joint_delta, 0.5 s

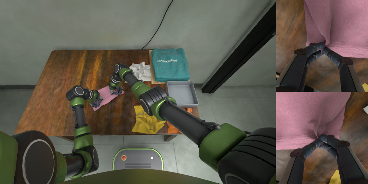R joints -31 45 30 39 -80 79, 571 155 26, 1 -2 -100, 55 -83 2, 0, tips 0 -9 145, 12 3 147, -12 3 147. L joints 19 -1 100 37 -86 109, 476 291 27, -1 2 -100, 60 -80 -2, 0, tips 0 9 146, 12 -4 147, -12 -4 148. Torso joints 621. Base. Head 0 60. Camera 101 2 859, 50 0 -87, 0 -100 0

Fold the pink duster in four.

R503518452502520479500t500498499i500506499m500507499 L505498490502506489500t500502498i500495499m500495499 B500500500 E501500
